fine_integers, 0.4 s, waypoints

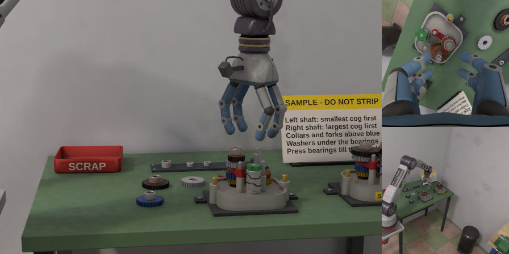R 866 195 141, -1 1 -100, -61 79 1, 54, tips 18 -35 147, 18 35 147, -18 35 147, -18 -35 147. Camera 581 -983 406, 14 97 -21, 99 -14 0
86625,19545,14070,10084,-29667,-143,5376,1800,-3454,14691,1842,3521,14673,-1842,3461,14666,-1842,-3462,14674

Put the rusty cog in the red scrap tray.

89260,19518,10676,10096,-29713,-118,5349,1799,-3464,14689,1842,3514,14679,-1842,3410,14673,-1842,-3497,14679
